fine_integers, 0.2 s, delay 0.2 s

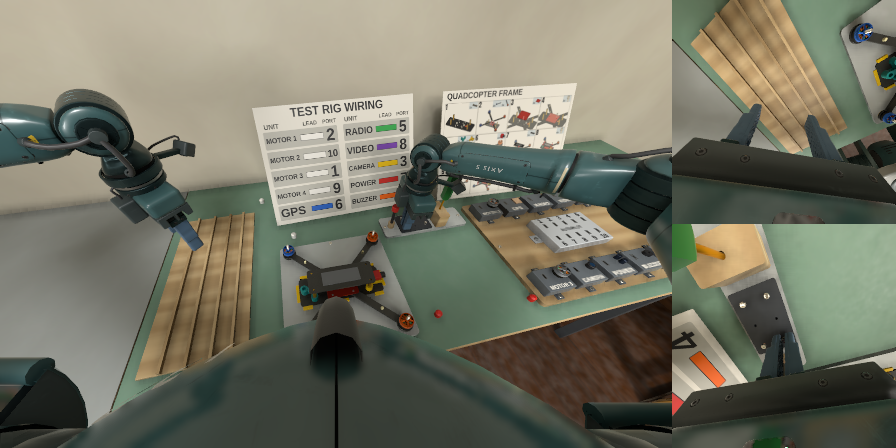R 514 -189 29, 0 0 -100, -99 -10 0, 5. L 377 286 149, 1 0 -100, -59 -81 -1, 62. Base. Head 0 48. Camera 108 0 475, 67 0 -74, 0 -100 0
51359,-18862,2887,23322,-21018,52,514,37657,28619,14914,-29818,9634,-136,6177,0,0,0,9,8367

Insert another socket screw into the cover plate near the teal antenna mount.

51364,-18850,5853,23325,-21022,60,0,37658,28621,14915,-29819,9632,-137,6178,4,-4,-3,9,8365
